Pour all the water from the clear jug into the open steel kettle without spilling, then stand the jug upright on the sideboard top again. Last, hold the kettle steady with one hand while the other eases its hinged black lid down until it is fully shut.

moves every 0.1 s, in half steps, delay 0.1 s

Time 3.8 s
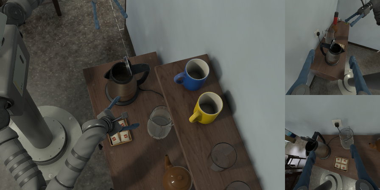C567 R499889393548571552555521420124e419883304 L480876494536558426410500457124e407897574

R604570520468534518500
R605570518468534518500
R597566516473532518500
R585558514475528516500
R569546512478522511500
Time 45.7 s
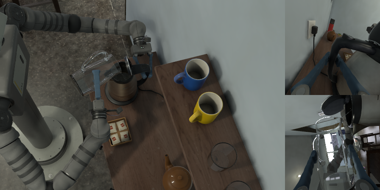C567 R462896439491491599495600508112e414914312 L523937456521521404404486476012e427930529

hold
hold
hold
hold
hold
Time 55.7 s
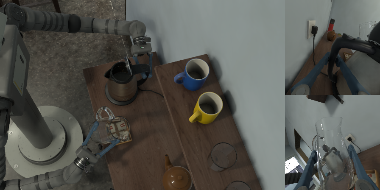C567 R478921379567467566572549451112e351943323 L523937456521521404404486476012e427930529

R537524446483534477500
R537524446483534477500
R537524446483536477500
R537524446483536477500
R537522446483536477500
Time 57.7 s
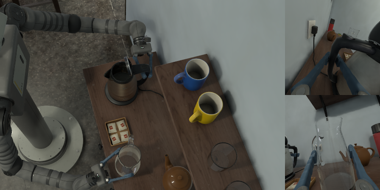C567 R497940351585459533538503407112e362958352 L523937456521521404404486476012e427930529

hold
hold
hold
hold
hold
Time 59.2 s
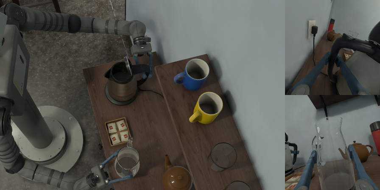C567 R496947350584456533537502407112e364959355 L523937456521521404404487476012e427930529

hold
hold
R500504500
hold
hold
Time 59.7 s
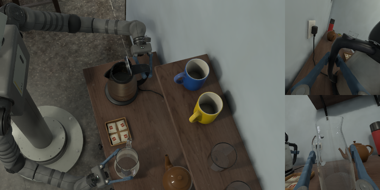C567 R496947350584456532537502407124e364959355 L523937456521521404404487476012e427930529

hold
hold
R500500500e506504516
Re513508537
Re521510555
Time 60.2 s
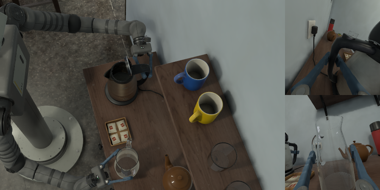C567 R496947350584456532537502407124e365959357 L523937456521521404404487476012e427930529

Re525510562
Re529508563
R492496498e516506550
R483490493499500502500e497504528
R462480486497500505500e465502507
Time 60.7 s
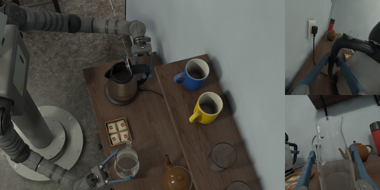C567 R495947350584456532537502407124e369961368 L523937456521521404404486476012e427930529

R442472476494500507500
R429452471491500512500
R424430465487498517500
R445404473483492524500
R477386484481486532500
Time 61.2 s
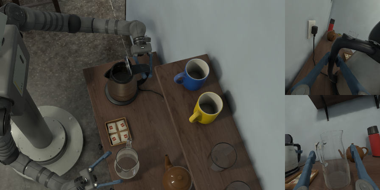C567 R482936344588468536538500408124e352959361 L523937456521521404404487476012e427930529

R510374494478482536500e484446328
R527370499478480538500e518424306
R533368499478480538500
R535370499478482538500
R535370499477482539500
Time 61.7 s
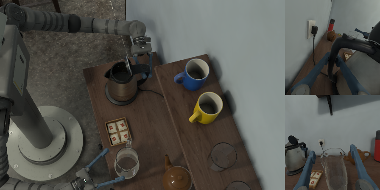C567 R486911343586496550550497414124e352948330 L523937456521521404404487476012e427930529

R535370501477482539500
R532376511477482539500
R530384527477486539500
R520414551480494538500e582320418
R511450575483504533500e563354449
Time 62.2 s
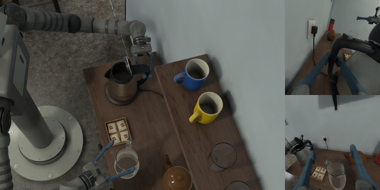C567 R494884348574532559562500422124e375904292 L523937456520521404404486476012e427930529

R501484596486510527500e561404479
R498502609488512524500e578452502
R498508617488512522500e603486523
R499508628488514522500
R499506634488514524500
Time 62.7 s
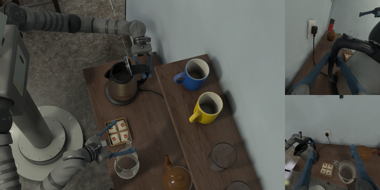C567 R494883370571551549555504416124e394893292 L523937456520521404404487477012e427930529

R498504640488516524500
R497504642487516526500
R495504644487516526500
R495506642485514525500
R495506642485514525500
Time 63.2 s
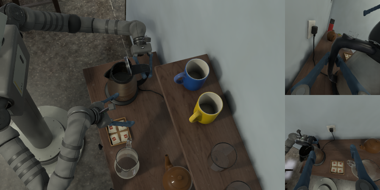C567 R494884400564568535544505410124e428886311 L523937456521521404404486476012e427930529

R495508642485514525500e616400626
R495506642487516526500e597380627
R494506639487516526500e579376633
R495508637487516526500e564382641
R495508637487516526500e551402652
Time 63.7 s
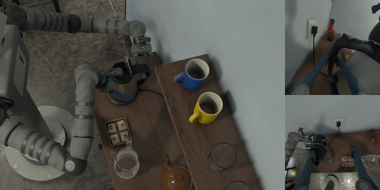C567 R494886430553582521532503405124e448862339 L523937456521521404404486476012e427930529

R495506627488514524500
R495506612490512520500
R497504588493508517500
R497504565495506511500
R498502539
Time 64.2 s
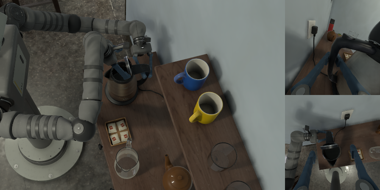C567 R493887451542590511524500403124e454852362 L523937456521521404404486476012e427930529

R499500518499502502500
hold
R499500502
hold
hold
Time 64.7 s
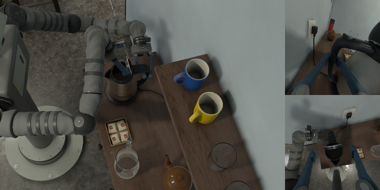C567 R493888454541591509523500403124e454850369 L523937456521521404404487476012e427930529

R504510501
R510522503
R519542505
R525554507
R529564508e505532503
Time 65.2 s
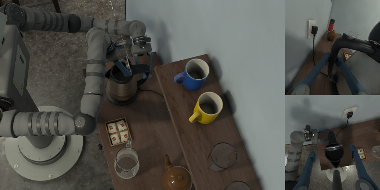C567 R496893455541591509523500403124e455854369 L523937456521521404404487476012e427930529

R530566506e503528503
R525556507
R519544505
R512524503
hold
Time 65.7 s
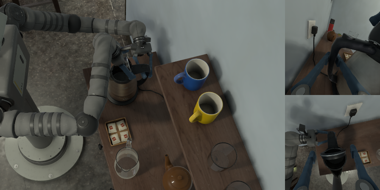C567 R500904456541591509523500403124e456859370 L523937456521521404404487476012e427930529

hold
R500502500500500500460
R500500500500500500460
R500500500500500500460
hold
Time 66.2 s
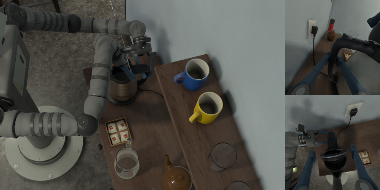C567 R501905456541591509523500403121e456860370 L523937456521521404404487476012e427930529

R498500499500500500460
R498500499500500500460
R500500500500500500490
R500500500500500500490
R500500500500500500490
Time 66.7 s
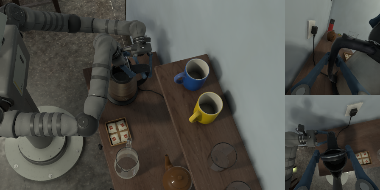C567 R501904456541591510523500403094e456860370 L523937456521521404404487476012e427930529

hold
hold
hold
hold
R496502499
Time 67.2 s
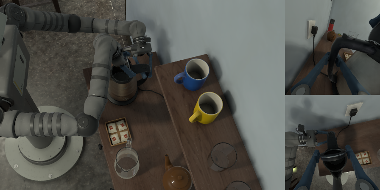C567 R501904456541591510523500403094e456860370 L523937456521521404404487476012e427930529

R494502498
R488504497
R484506498
R478508496
R478510496
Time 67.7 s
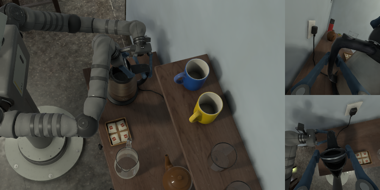C567 R498905456542590510523500403094e456860368 L523937456520521404404487476012e427930529

R479512494
R479516494
R479518494
R481520495
R485520496
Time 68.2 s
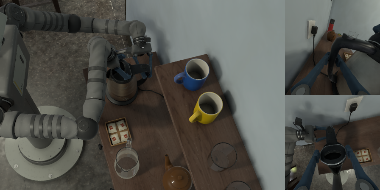C567 R494908455542590510523500403094e456862366 L523937456521521404404487476012e427930529

R486520498
R488520499
R488520499e499504496
R490520497e499498496
R492518498e499494496
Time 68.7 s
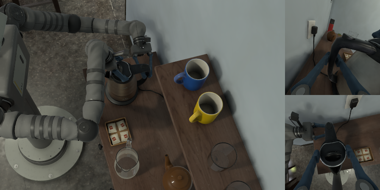C567 R492912454542590510523500403094e456864366 L523937456520521404404487476012e427930529

R494516498e499496498
R496514499
R496512499
R496510499499500502524
hold
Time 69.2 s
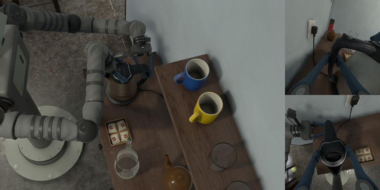C567 R492915454542590510523500403094e456863365 L523937456520521404404487476012e427930529

hold
hold
hold
hold
hold
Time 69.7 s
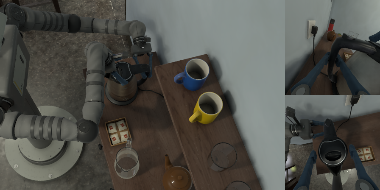C567 R491916454541591510523500403118e456864365 L523937456521521404404487476012e427930529

hold
R496488499500500500507 L498500499498500499540
R488474499 L498500499498500499540
R478452496 L500500500498500499540
R469434492 L499500502498500499540
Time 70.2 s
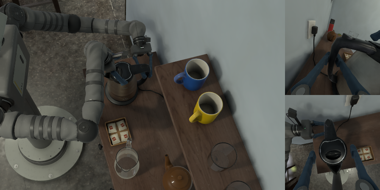C567 R489912454541591510523500403124e456861365 L523937456521521404404487476028e427931529

R461412490 L496500514500500500528
R452400487 L493496527
R451400489 L489490551
R453412490 L481482570
R463432492 L469468587
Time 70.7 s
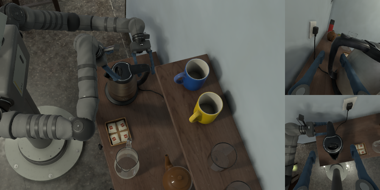C567 R480893451541590510523500403124e453848363 L521936463521521404404487476056e425930534

R474452495 L454456593
R486472496 L448448588
R494488498 L447450573500502500540e458494557
L459458553500502500540
L470468535498502501540
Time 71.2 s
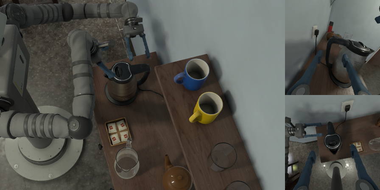C567 R477887451541591510523500403124e452843362 L513927479521521405404487476085e418928545

R500500500 L482482520498502501528
hold
hold
L500500500500500500500
L500500500
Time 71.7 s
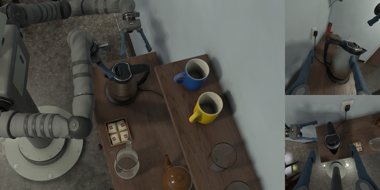C567 R477887451541591510523500403124e452843362 L510924482520520404404486477124e415928549

hold
hold
hold
hold
hold
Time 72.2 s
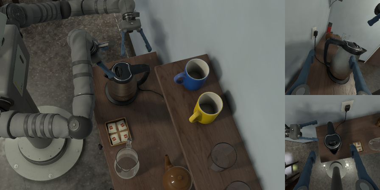C567 R477887451541591510523500403124e452843362 L510924482521520404404486476124e415928549

hold
hold
hold
hold
hold
